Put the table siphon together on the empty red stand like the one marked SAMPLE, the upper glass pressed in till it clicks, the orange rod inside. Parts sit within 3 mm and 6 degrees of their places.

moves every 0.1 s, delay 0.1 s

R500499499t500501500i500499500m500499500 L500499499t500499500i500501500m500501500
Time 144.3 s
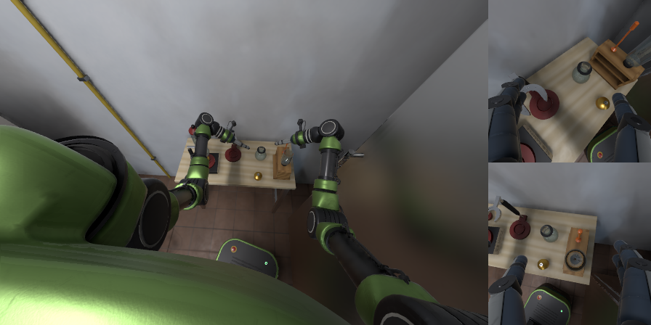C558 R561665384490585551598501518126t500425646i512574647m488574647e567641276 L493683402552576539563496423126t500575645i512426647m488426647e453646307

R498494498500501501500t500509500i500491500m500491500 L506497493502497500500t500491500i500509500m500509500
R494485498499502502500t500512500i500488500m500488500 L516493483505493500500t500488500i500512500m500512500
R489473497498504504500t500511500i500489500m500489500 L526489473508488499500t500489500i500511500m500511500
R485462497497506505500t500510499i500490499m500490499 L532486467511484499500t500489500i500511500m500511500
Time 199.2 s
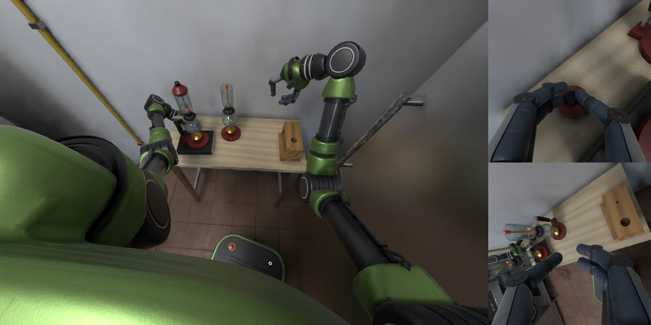C559 R532595380474589537585539465021t500481646i512519646m488519646e560619300 L426675433537571560567525430012t500517646i512489646m488486647e426621332

Li500505500
Lt500498500i500501500m500501500
Lt500495499i500502499m500504499
Lt500492497i500503498m500506498
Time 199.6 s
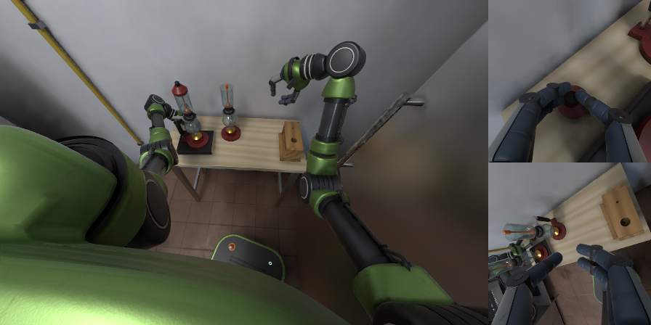C559 R532595380474589537585539465021t500481646i512519646m488519646e560619300 L426675433537571560567525430010t500517645i512494647m488486646e426621332

L500492499500499500500t500492497i500504498m500507498
L499482501500497500500i500504498m500508497
L497465505500493500500
L496449511500490500500m500509497
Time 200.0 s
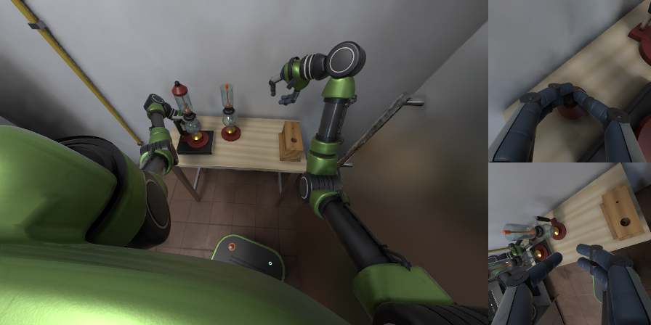C559 R532595380474589537585539465021t500481646i512519646m488519646e560619299 L426674433537571561567525430005t500514645i512497645m488486647e426622331

L495435515500487500500
L496427517500486500500
L498424516500484500500
L502422514501483500500
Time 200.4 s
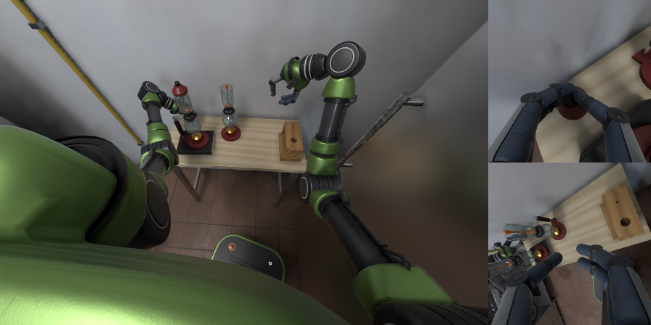C559 R532595380474589537585539465021t500481646i512519646m488519646e560619300 L424656438529571564575525439004t500514645i512499644m488487647e426621332

L507422510501481500500
L513423507501479500500
L519427502500477500500
L525432498500475500500
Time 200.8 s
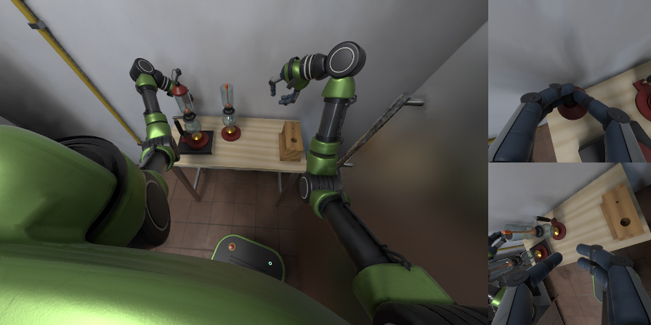C559 R532595380474589537585539465021t500481646i512519646m488519646e560619299 L425633442515571569586525455004t500514645i512499644m488487647e428619335

L530439493500474500500
L534446489501474500500
L537452486501473500500
L540457484501473500500
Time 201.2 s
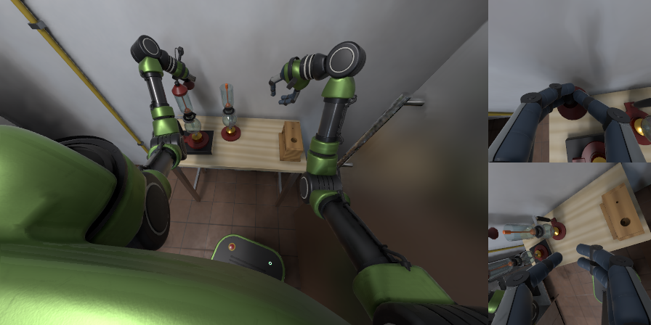C559 R532595380474589537585539465021t500481646i512519646m488519646e560619299 L432613441496571570595525480004t500514645i512499644m488487647e435618337

L543462481501473499500
L545465479501474499500
L548468476500474500500
L552470474500473500500
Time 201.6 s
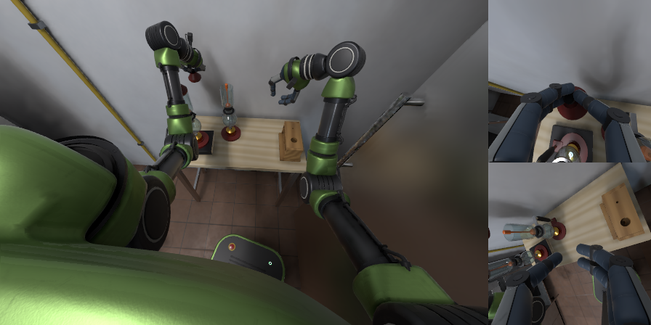C559 R532595380474589537585539465021t500481646i512519646m488519646e559619300 L444600436476571566596525508004t500514645i512499644m488487647e446619338

L557474471500474500500
L563478467500476500500
L565484465501482500500
L565492464500491500500
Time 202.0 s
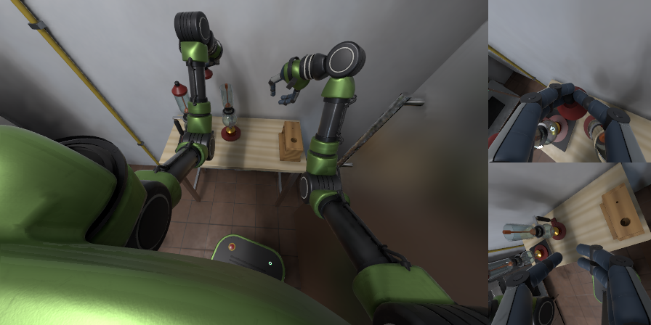C559 R532595380474589537585539465021t500481646i512519646m488519646e559619300 L461592428458571557590525535004t500514645i512499644m488487647e462618339

L554499468500500500500
L539503476500508500500
L522503485500510500500
hold
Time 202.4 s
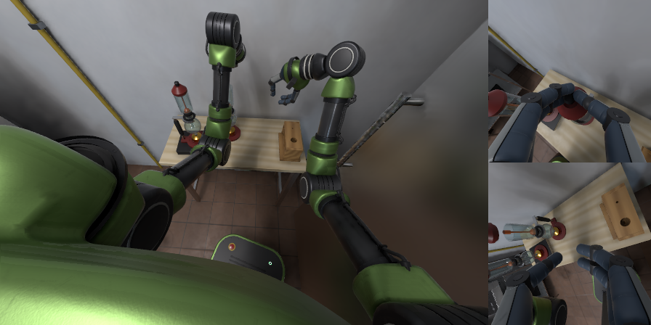C558 R532595380474589537585539465021t500481646i512519646m488519646e559619300 L478591418455571555588525540004t500514645i512499644m488487647e474619336

L504501497
hold
hold
hold
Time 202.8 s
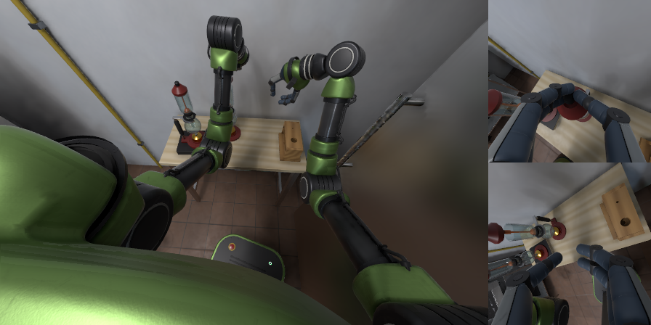C559 R532595380474589537585539465021t500481646i512519646m488519646e559619300 L481592417459571558591525534004t500514645i512499644m488487647e475621335

hold
L500501499502500503500
L500505499503500505500t500495498m500510496
L501510499
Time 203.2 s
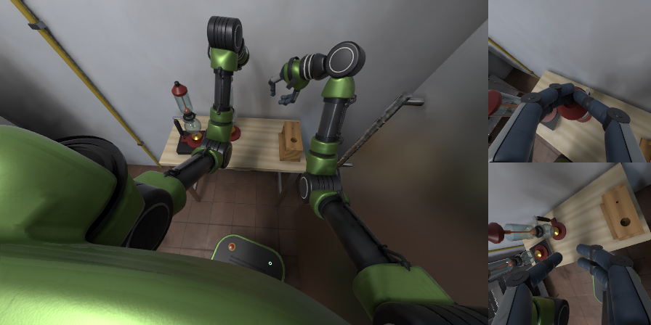C559 R532595380474589537585539465021t500481646i512519646m488519646e559619300 L481592417458570558590526534004t500514645i512499644m488487647e475621334

L500515499502500503500
L500516499501500502500
L500516499
L500514499
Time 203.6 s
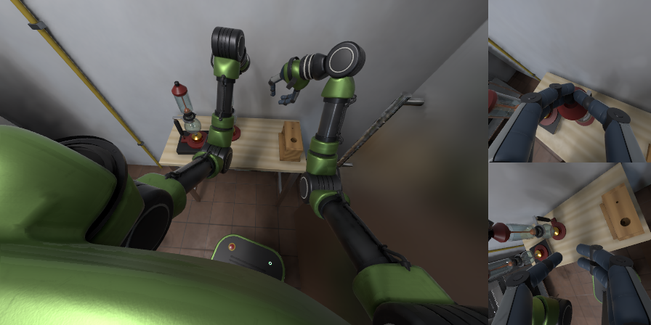C559 R532595380474589537585539465021t500481646i512519646m488519646e559619300 L481596417456567559589528534004t500514645i512499644m488487646e475624331

L500511499
hold
L500503498
hold
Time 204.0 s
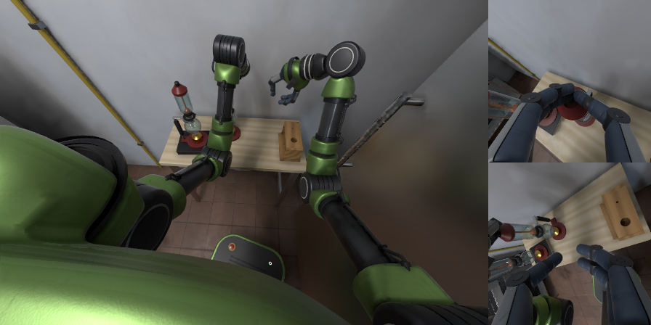C559 R532595380474589537585539465021t500481646i512519646m488519646e559619300 L481600417455567559589529534004t500514645i512499644m488487646e475627329

hold
L501499499
hold
Lt500496499m500507497
Lt500499500m500503499
Lt500501500i500499500m500499500
Lt500502500i500497500m500498500
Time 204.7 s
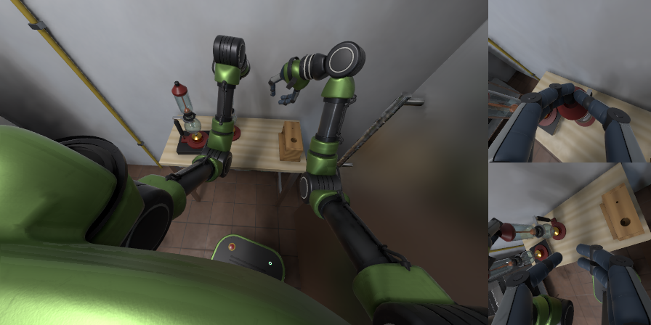C559 R532595380474589537585539465021t500481646i512519646m488519646e559619300 L481600417455567560589529534005t500515645i512499644m488486646e475627329

Lt500503500i500496500m500497500
Lt500504500i500495501m500496500
Lt500512500i500480502m500488500
Lt500520500i500472502m500481500
